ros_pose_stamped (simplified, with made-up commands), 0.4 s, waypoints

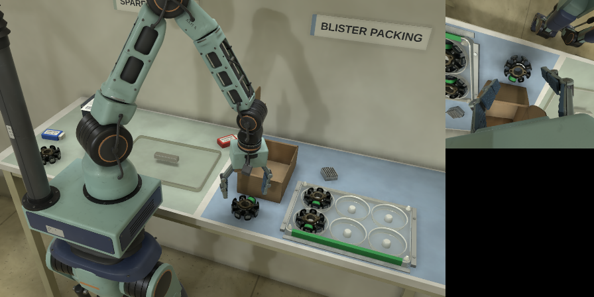R 262 -288 87, 11 7 -99, -50 86 0, 106. Base. Camera -660 -565 897, 77 29 -56, 36 -93 1
pose: {position: {x: 0.2624, y: -0.2877, z: 0.0875}, orientation: {x: -0.260, y: 0.963, z: 0.018, w: 0.062}}
gripper: {position: 0.1059}
base: {forward: 0.0000, left: 0.0000, turn_left: 0.000}

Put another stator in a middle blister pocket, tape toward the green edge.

pose: {position: {x: 0.2685, y: -0.2887, z: 0.0383}, orientation: {x: -0.258, y: 0.964, z: 0.019, w: 0.063}}
base: {forward: -0.0001, left: 0.0000, turn_left: 0.000}
